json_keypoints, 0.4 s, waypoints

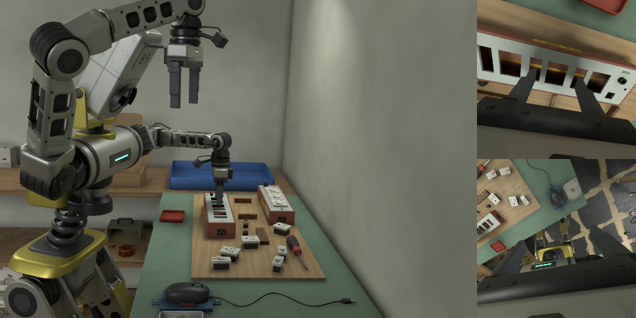R 323 -110 1291, 0 0 -100, 0 -100 0, 110. L 268 443 893, 0 0 -100, -33 94 0, 68. Base. Camera 660 -1086 1390, -20 95 -22, 97 22 5
{"right": {"points": [323.0, -110.1, 1411.4, 323.1, -45.1, 1291.4, 323.0, -175.1, 1291.4]}, "left": {"points": [267.8, 443.2, 1012.6, 253.2, 484.9, 892.6, 282.1, 401.6, 892.6]}, "base": [0.0, 0.0, 0.000]}

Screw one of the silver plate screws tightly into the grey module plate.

{"right": {"points": [323.2, -110.1, 1411.4, 323.3, -45.1, 1291.3, 323.2, -175.1, 1291.4]}, "left": {"points": [304.2, 428.3, 1040.4, 286.1, 458.5, 920.4, 322.3, 398.4, 920.3]}}
